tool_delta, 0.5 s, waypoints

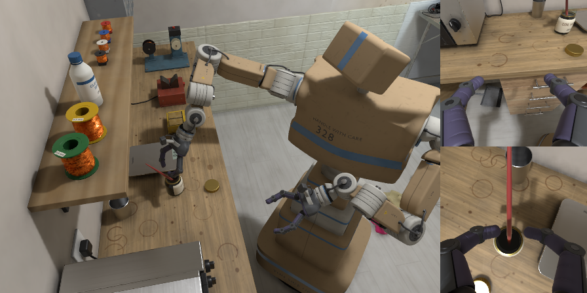R -223 859 732, -50 80 -33, -55 0 83, 31, tips 0 -26 131, 0 22 131. L 141 876 552, -88 47 -10, -11 0 99, 92, tips 0 55 146, 0 -54 147. Camera 978, -2 71 70, 100 3 0

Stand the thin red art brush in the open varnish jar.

R483515437506513496549t500478515i500527515 L500500500500500500501t500500500i500499500
